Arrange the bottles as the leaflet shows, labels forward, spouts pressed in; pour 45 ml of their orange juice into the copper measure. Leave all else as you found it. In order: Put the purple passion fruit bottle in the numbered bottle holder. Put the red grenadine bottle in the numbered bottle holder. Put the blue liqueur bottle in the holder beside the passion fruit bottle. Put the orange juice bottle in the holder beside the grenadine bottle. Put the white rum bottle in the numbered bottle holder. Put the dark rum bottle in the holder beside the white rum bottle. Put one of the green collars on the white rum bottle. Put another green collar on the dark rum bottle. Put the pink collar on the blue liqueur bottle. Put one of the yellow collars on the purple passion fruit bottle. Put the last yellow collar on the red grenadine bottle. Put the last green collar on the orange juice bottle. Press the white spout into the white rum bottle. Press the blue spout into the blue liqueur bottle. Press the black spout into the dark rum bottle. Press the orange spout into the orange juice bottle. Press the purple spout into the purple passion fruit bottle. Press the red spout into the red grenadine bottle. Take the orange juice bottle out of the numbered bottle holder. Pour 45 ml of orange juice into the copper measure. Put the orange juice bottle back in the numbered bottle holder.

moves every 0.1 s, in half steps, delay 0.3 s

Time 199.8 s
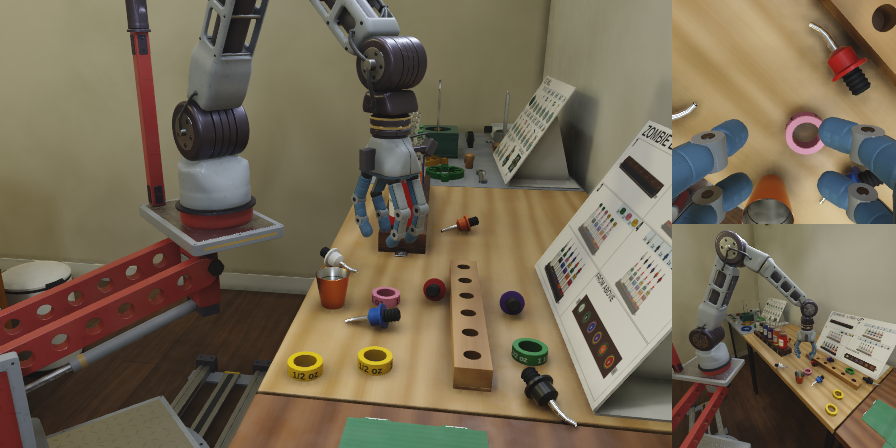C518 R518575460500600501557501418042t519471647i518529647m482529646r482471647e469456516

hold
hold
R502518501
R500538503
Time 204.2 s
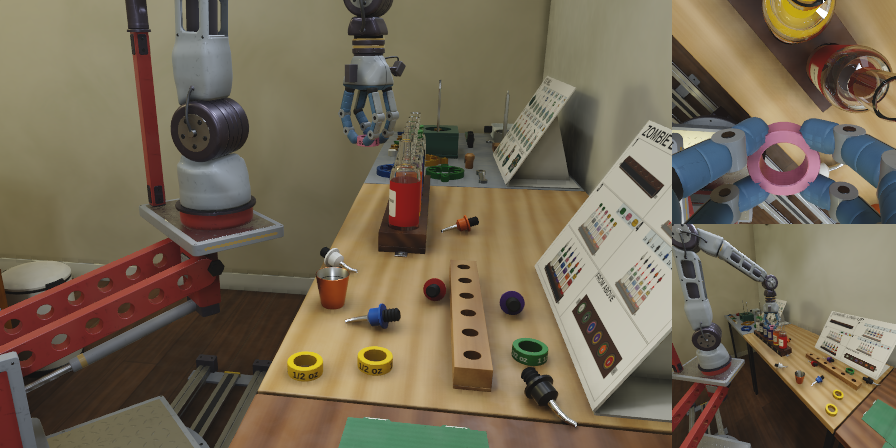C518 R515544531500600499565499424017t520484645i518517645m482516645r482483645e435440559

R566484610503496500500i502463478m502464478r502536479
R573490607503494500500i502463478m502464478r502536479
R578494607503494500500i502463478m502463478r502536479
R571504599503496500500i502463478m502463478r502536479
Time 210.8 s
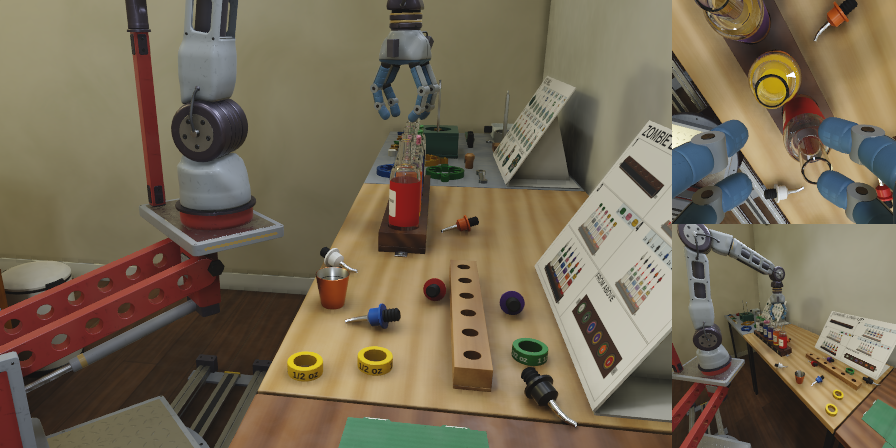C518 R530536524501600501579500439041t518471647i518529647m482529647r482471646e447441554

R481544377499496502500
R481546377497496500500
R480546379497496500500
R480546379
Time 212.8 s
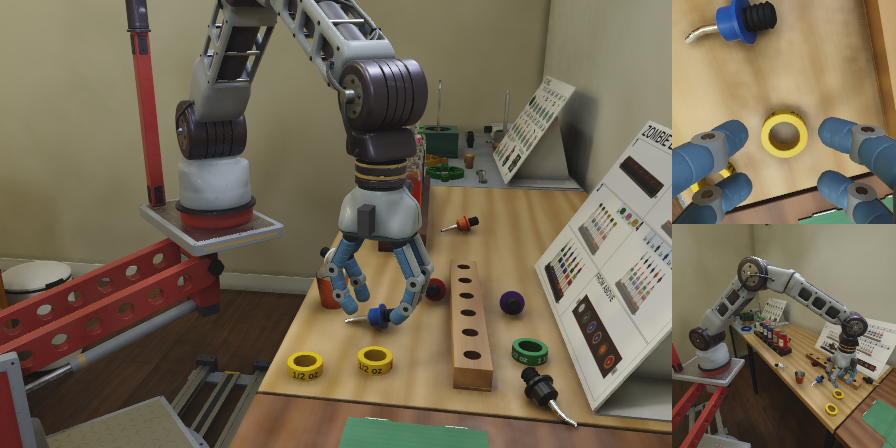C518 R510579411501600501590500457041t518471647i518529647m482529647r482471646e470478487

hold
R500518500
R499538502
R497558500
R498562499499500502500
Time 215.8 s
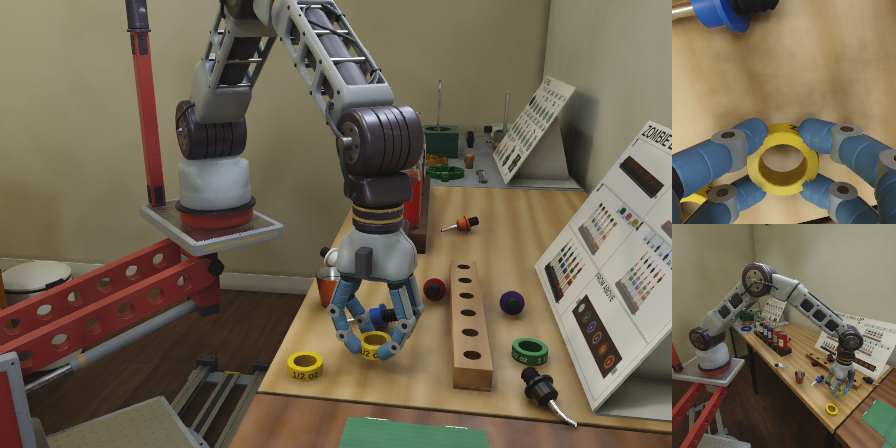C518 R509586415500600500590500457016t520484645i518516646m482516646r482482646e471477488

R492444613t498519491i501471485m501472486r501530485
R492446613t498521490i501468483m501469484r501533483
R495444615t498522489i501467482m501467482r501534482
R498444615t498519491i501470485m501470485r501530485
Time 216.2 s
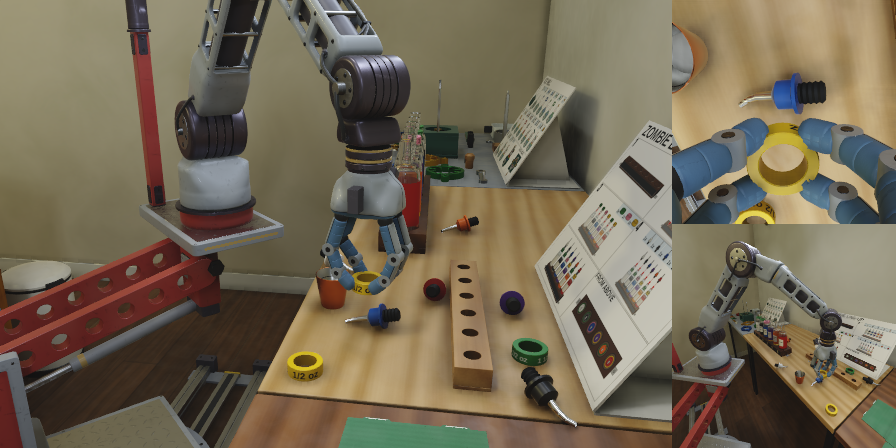C518 R508574437500600499590500457016t520484645i518516646m482516646r482482645e466461505

R502444613t498521489i501467482m501468482r501533483
R505446612t499520490i501468482m501468482r501533483
R507446612t499519491i501468483m501469483r501532483
R512446613t499518491i501468483m501469483r501532483
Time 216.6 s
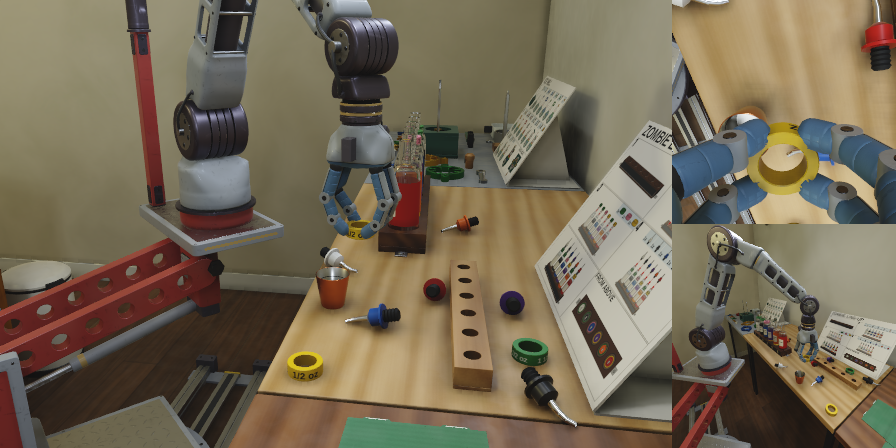C518 R507563460500600499590500457014t519486645i518516646m482516646r482482645e459450524

R516444613503500500500
R520444611t498517492i501469484m501470484r501532484
R523446611i501469484m501470484r501531484
R527452612i501470484m501470484r501531484
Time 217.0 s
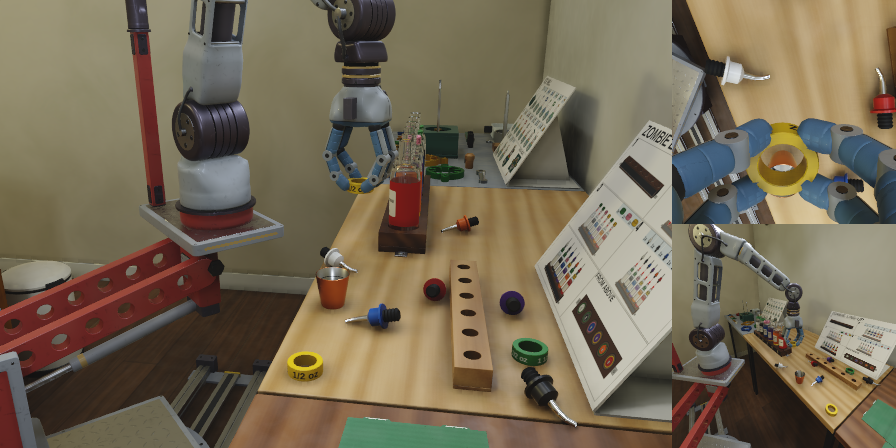C518 R509552483500600499590500457014t520486644i518516645m482516646r482482645e451443542

R532458612i501470484m501470484r501531484
R537464612t498517492i501471485m501471485r501530485
R545470612i501471485m501471485r501530485
R550478611i501471485m501471485r501530485
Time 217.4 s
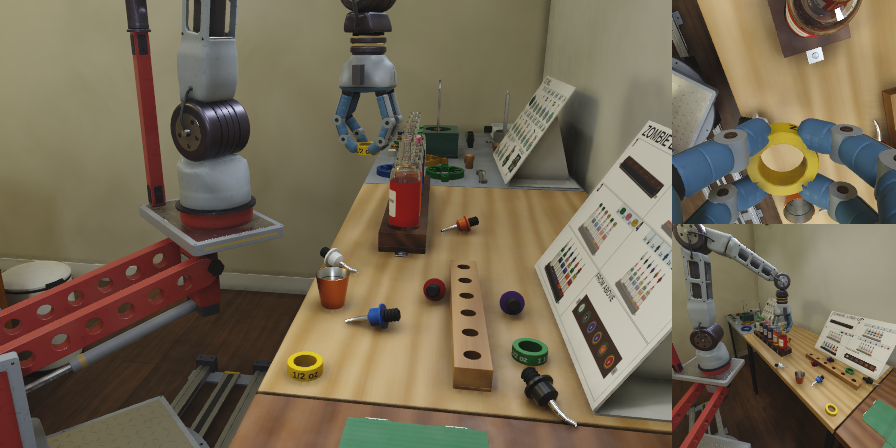C518 R514542505500600499590500457014t520486645i518516646m482516646r482482645e442441553

R555486612i502471485m502471485r502530485
R557492611i502471485m502470485r502530485
R562498612i502470484m502470484r502530484
R565500612t498519491i502470484m502470484r502531484
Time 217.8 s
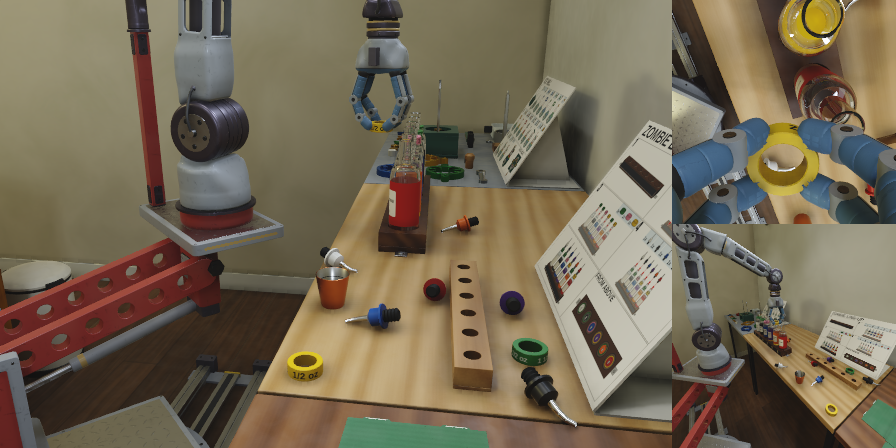C518 R522538528500600499590500457015t520485645i518516646m482516646r482482645e440440557

R561508604i502470484m502470484r502531484
R551520587i502470484m502470484r502531484
R535524558t497519491i502470484m502470484r502531484
R519514529i502470484m502470484r502531484
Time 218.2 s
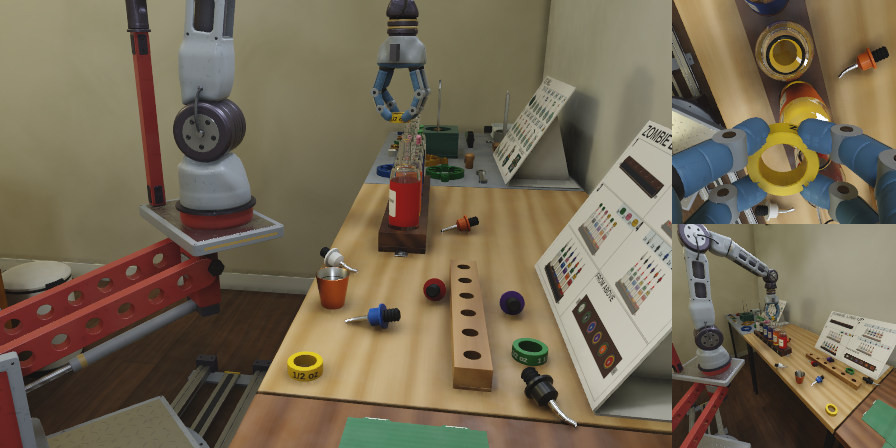C518 R534538550500600499590500457015t520485645i518516646m482516646r482482645e447441558

Rt497516492i502473486m502473486r502528486
Rt497512495i502479491m502479491r502522491
Ri502479491m502479491r502522491
R501500498502500501500t498514494i502477489m502477489r502524489
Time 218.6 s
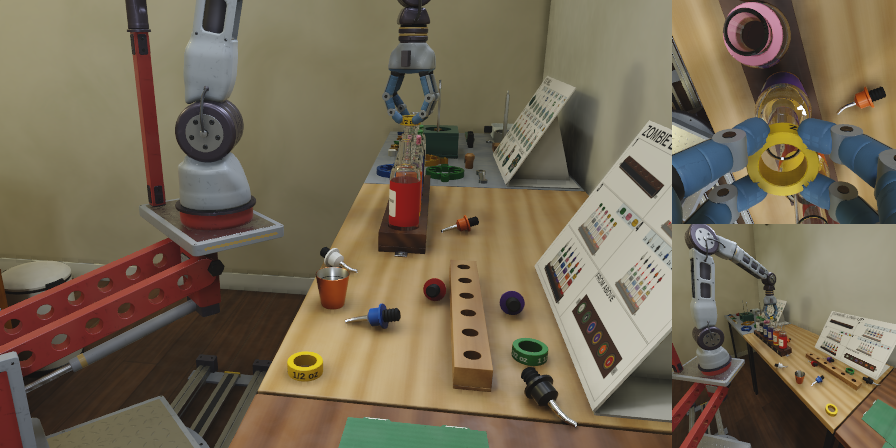C518 R539541557500600499590500457015t520485645i518516646m482517646r482482645e452442559

R507502500503500517500i503477489m503477489r503525489
R513506502504500532500i503477489m503477489r503524489
R518510503502500541500t497515493i503476488m503475488r503525488
R514510501501500540500t497514494i503478490m503477490r503524489
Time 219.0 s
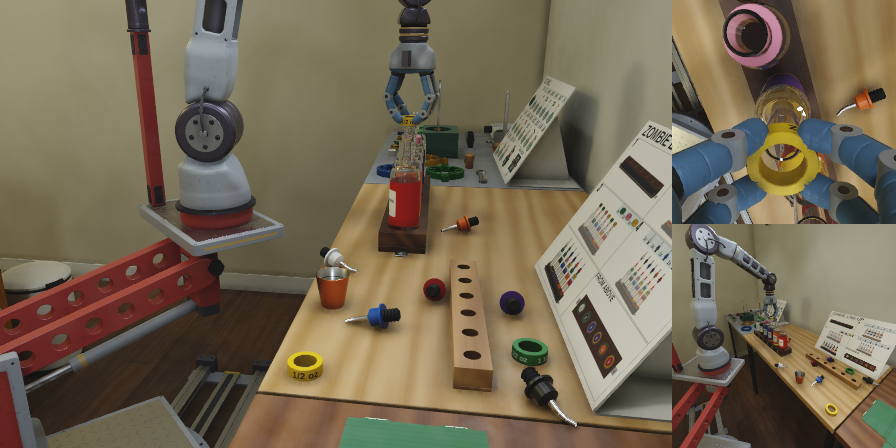C518 R539541557496600500590503457016t520484645i518516646m482517646r482482646e454442559

R507510500500500527500t497515494i503476489m503476489r503525489
R497506500t498514494i503478490m503477490r503524489
R490500500501500498500i503478490m503477490r503524489
R491502499499500492500i503478490m503477490r503524489
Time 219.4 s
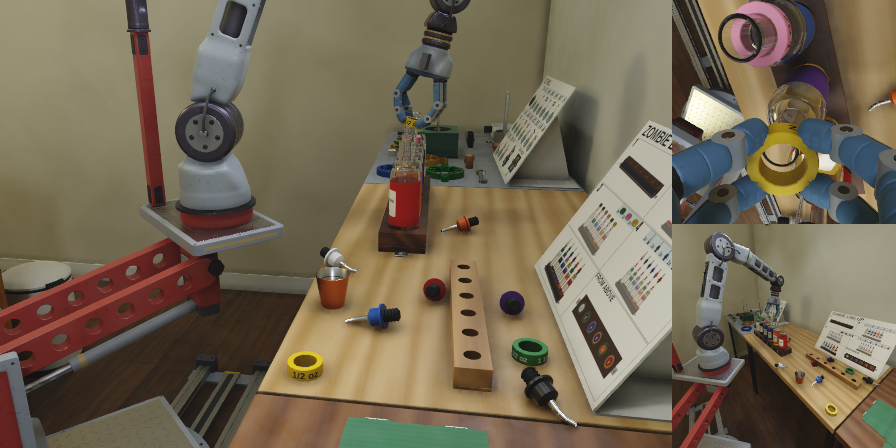C518 R541543558471596501586526457016t520484646i518516646m482517646r482482646e471447559

R491502499499500482500i503478490m503478490r503523489
R492504501498500472500i503478490m503478490r503523489
R492504501500500463500t497515494i503477489m503476489r503525488
R493506500499500460500t497517493i503473487m503473487r503529486
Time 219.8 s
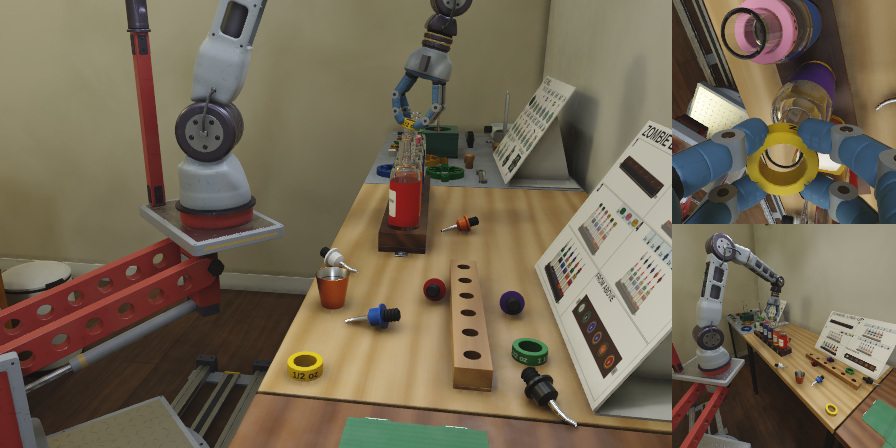C518 R539543557476597501587522457016t520484646i518516646m482517646r482482646e467446559

R496504499500500473500t497519491i503470484m503470484r503531484
Rt497520490i503469483m503468483r503533483
Rt497518492i503473486m503472486r503529486
Rt497513495i504479491m504478491r504523490
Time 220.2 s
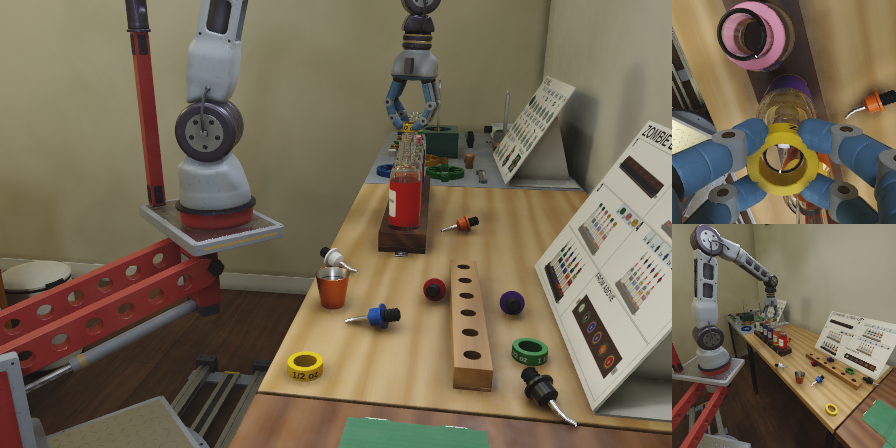C518 R539544558500600501590500457016t520484646i518516646m482517646r482482646e453442559

Ri504479491m504478491r504523490
R500504500i504479490m504478490r504523489
R500514500i504479490m504478490r504523490
R500526500i504479490m504479490r504522490
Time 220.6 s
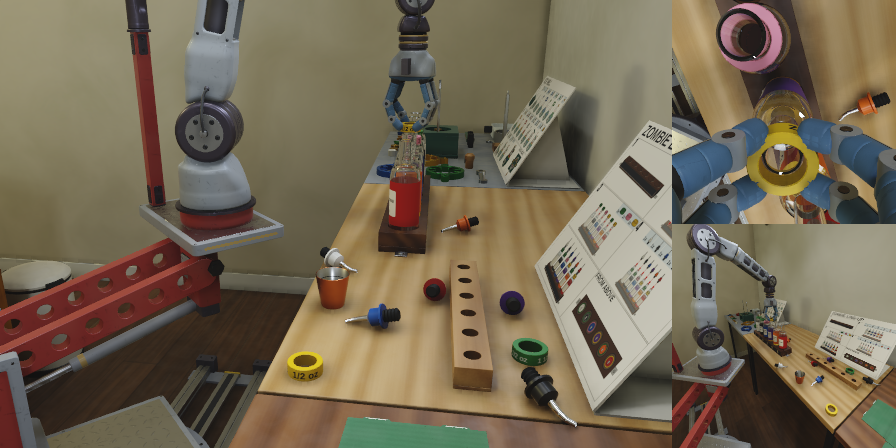C518 R539544558500600501590500457016t519484646i518516646m482517646r482482646e453442559

R500540500i504479491m504479491r504522491
R500544500i504480491m504479491r504522491
R500536500i504480491m504479491r504522490
R500520500t499507498i502489496m502489496r502512496
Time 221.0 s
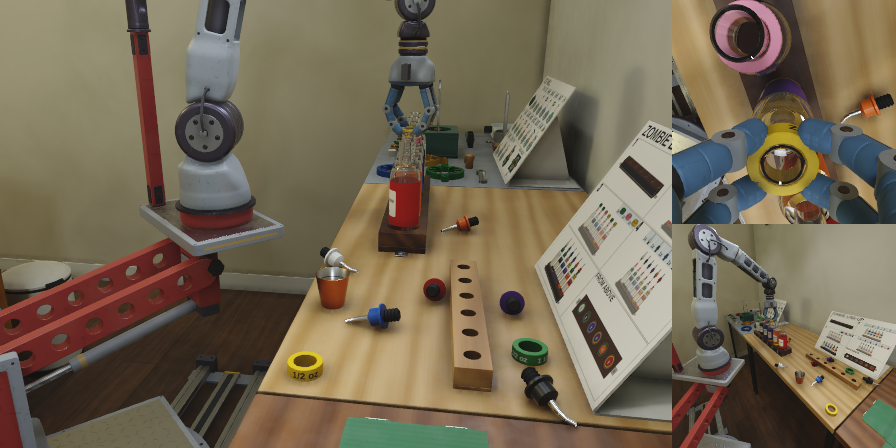C518 R539549558500600501590500457016t519484646i518516646m482517646r482482646e455443559

Rt500500499i500499500m500499500r500501500
Rt500499500i500501500m500501500r500499500
hold
Rt499500500i500500499m500501500
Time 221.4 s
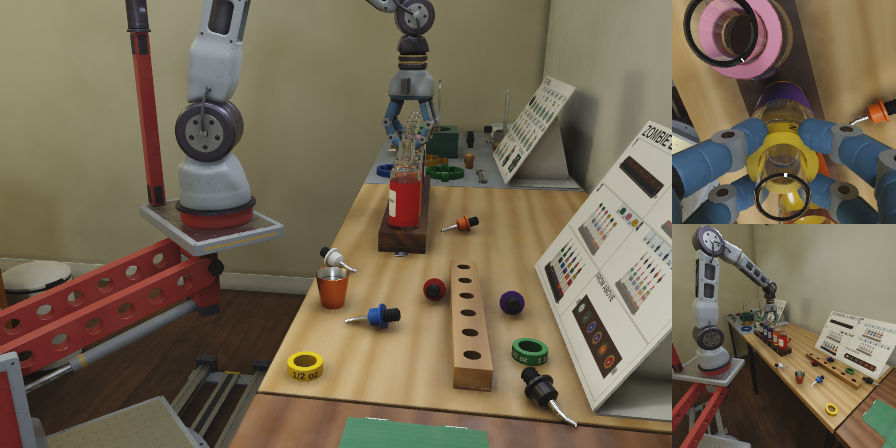C518 R539554558500600501590500457018t520483646i518517646m482517646r482481646e458443559

Rt499499500i500500499r500500499
Rt499496500i500503500m500503500r500497500
Ri500503500m500504500r500496500
Rt500497499i500503500
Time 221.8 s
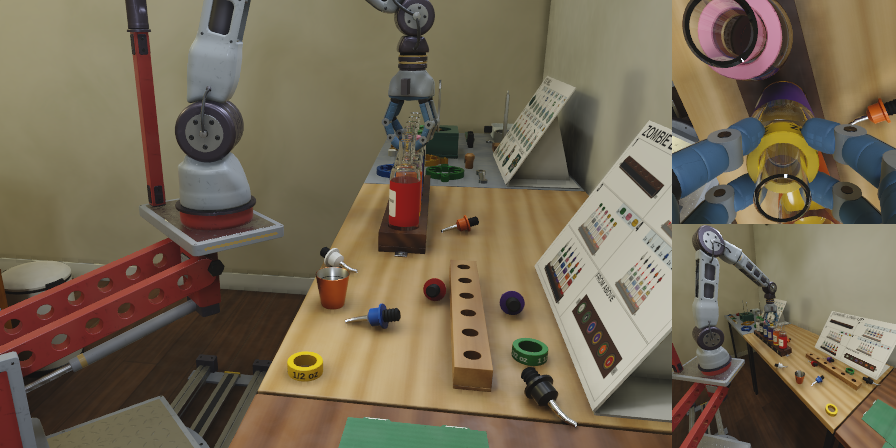C518 R539554558500600501590500457022t519481646i518519646m482520646r482479646e458443559

Rt500499500i500503500r500499500
Rt500499500
Rt500499501
hold
hold
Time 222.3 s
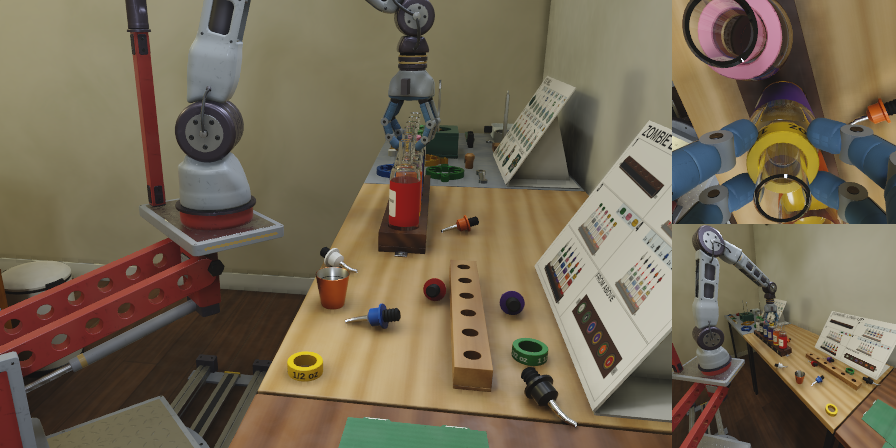C518 R539554558500600501590500457031t519476646i518523646m482523646r482476646e458443559

R500478500t500496500i500505500m500505500r500496500
R498454499t499495500r500495501
R492426487
R484418471500498500500t500498500m500502500
R464436437500496500500
R447466407499496502500
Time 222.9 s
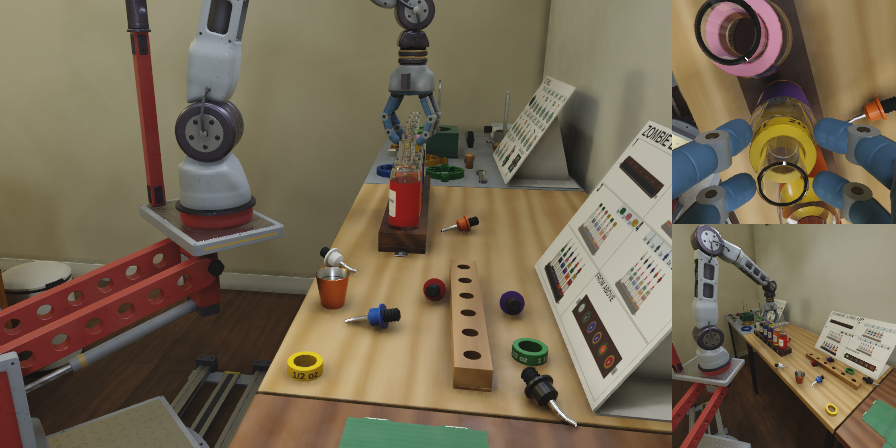C518 R539548557500600501590500457039t518472647i518527646m482527646r482472646e453442559

R438486388499494502500
R438494385499494502500
R440502385500494500500
R443508384497494500500
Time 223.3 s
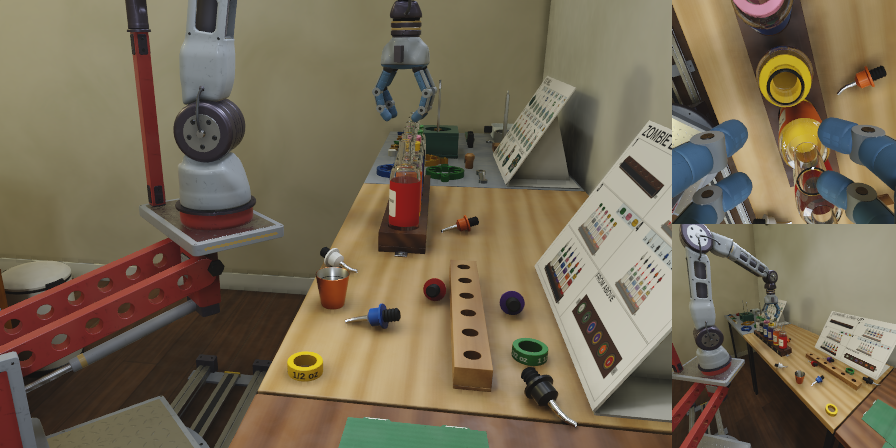C518 R531537543500600501591500459041t519471647i518528646m482528646r482471647e443441557

R449518383497494500500
R453526381497494500500
R458538381499494502500
R463544381499494502500
